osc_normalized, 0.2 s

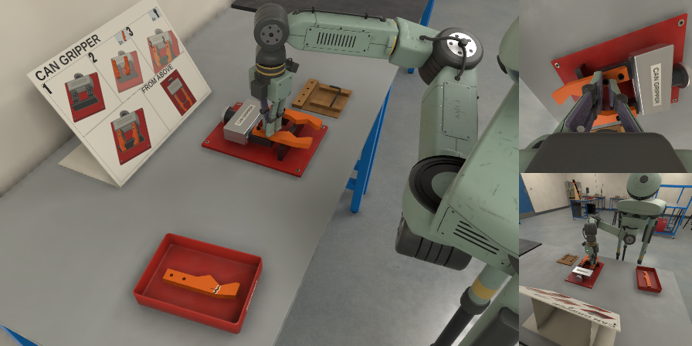R 659 -119 81, 0 1 -100, 100 -9 0, 9. Base. Camera 185 507 712, 44 -55 -71, -79 -62 -2

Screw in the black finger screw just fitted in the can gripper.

[-0.015, 0.003, 0.002, -0.010, 0.009, -0.709, 0.89, 0.000, 0.000, 0.000]
